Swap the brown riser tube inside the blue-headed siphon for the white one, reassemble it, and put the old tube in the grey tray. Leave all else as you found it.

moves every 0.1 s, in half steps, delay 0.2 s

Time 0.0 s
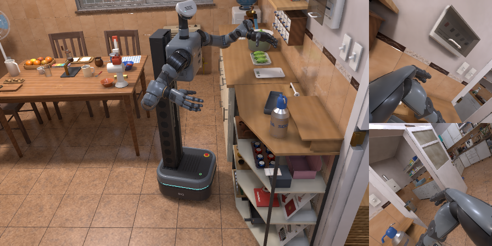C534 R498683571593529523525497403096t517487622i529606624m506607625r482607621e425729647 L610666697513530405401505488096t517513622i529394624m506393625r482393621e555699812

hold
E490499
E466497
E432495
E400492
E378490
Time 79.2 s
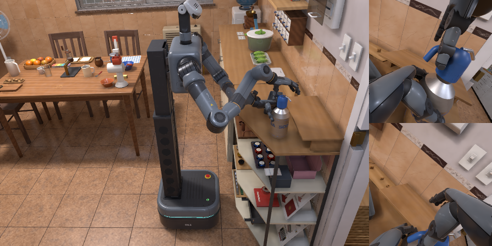C534 R616703600526597504595474517096t515485621i529602625m506607625r482607621e522697536 L610733593545550426415500448089t517506623i528401624m506401625r483404622e538718699

R564500460501484498500
R538500437500486498500t501504502
R510500425500486500500
R478502427502484500500t499502501 Li498528501r499505500
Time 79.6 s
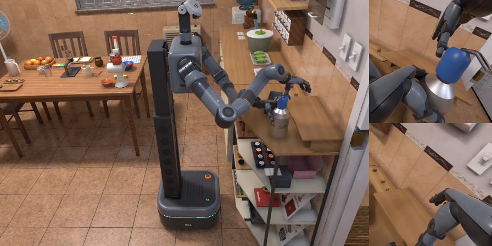C534 R632703602524597508592475530096t518485621i529602625m506607625r482607621e531693538 L610733593545550426415500448089t517506623i528401624m506401625r483404621e539718699

R450502440501484498500t498501500
R428500466500484498500t497499499
R419500495500484500500 Li498527501r499506501
R420502528500484502500t498496499
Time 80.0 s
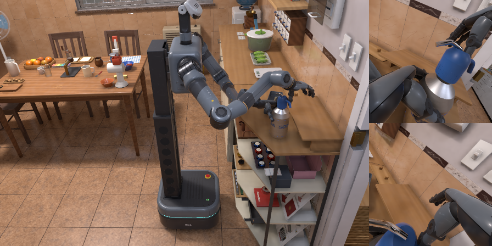C534 R631703589524597510588474539096t519490623i529602625m506607625r482607621e521688530 L610733593545550426415500448089t517507623i528401624m506401625r483405621e539718699

R433502556500486502500t499496499
R461500576500486502500 Lt503458500i498528501r499506500
R488502583500484502500 Li498528502r499505500
R520502580500484500500t502499500 Li498528502r499505500
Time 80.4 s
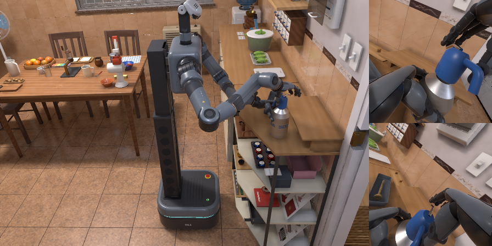C534 R612703592523596513582474550096t515488622i529602625m506607625r482607621e510687525 L610733593545550426415500448089t516506623i528401624m506401625r483405622e539718699

R546502569500484500500 Li498528501r499506501
R565500546500484500500t503501501
R572500515500484500500
R567500479500484500500t501503501 Li498528501r499506500
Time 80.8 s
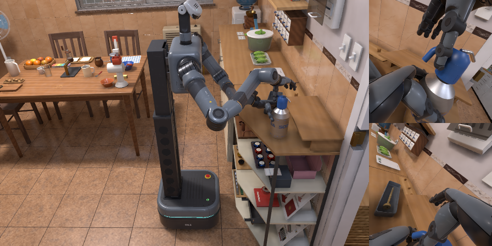C534 R615704608520597516576474560096t516485621i529602625m506607625r482607621e522690531 L610733593545550426415500448089t517506623i528401624m506401625r483404621e539718699

R556500453501486498500 Li498528501r499505500
R531500433501486498500t499502501 Li498527501r499505500
R500500426500486500500 Li498527501r499506501
R468500430500484500500 Li498527501r499506501
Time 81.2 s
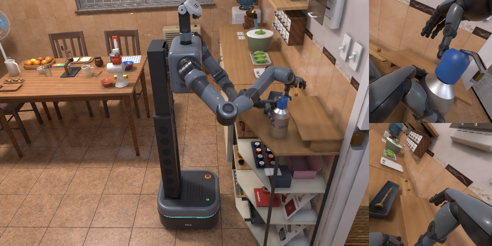C534 R629704606518597518568474568096t519487622i529602625m506607625r482607621e531687535 L610733593545550426415500448089t516506623i528401624m506401625r483405621e538718699

R441500443500484500500t498500500 Li498527501r499506501
R423502470500484500500t498499499 Li498527501r499506501
R415502498500484500500t499498499 Li498527501r499505500
R421500532499484502500t500497499 Li498528501r499505500
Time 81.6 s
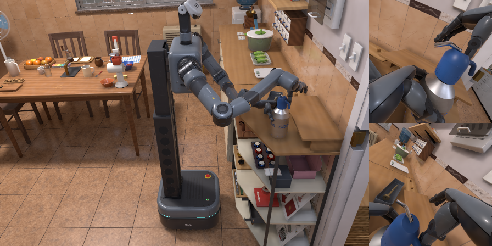C534 R626704593517597520561474575096t518489623i529602625m506607625r482607621e524684529 L610733593545550426415500448089t516507623i528401624m506401625r483405621e539718699

R435500555499486502500t500501501i500501500m500496500r500496500 Li498528501r499505500
R460502563500486502500t501503501 Li498528501r499506501
R481502556500490502500t501505502 Li498528501r499506501
R495500538500494500500t502504501 Li498528501r499506501
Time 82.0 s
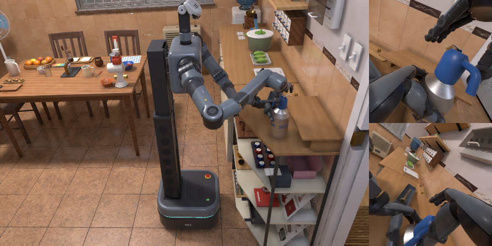C534 R608704597514597521551474582096t515487622i529602625m506606625r482606621e514684525 L610733593545550426415500448089t516506623i528401624m506401625r483405621e539718699

R499500523500496500500 Li498528501r499506501
R501500512 Li498528501r499505501
Lt504458500i498528501r499505500
Rt501502501 Li498528501r499505500
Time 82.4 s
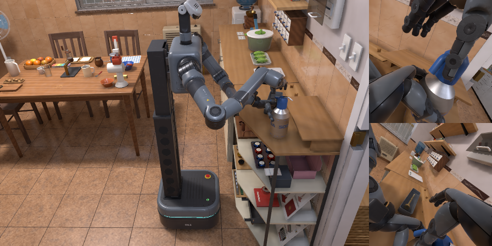C534 R605704606512597522546475585096t516491623i529603625m506603625r482603621e518685527 L610733593545550426415500448089t516506623i528401624m506401625r483405622e539718699

R500500500 Li498528501r499505500
R500500498500498500500t501500500i500497500m500498499r500498500 Li498528501r499506501
R500502492498496500500t500498499i499492500m500493499r501493500 Li498528501r499506501
R502504481495496503500t499497499i499488500m500489500r501489500 Li498528501r499506501
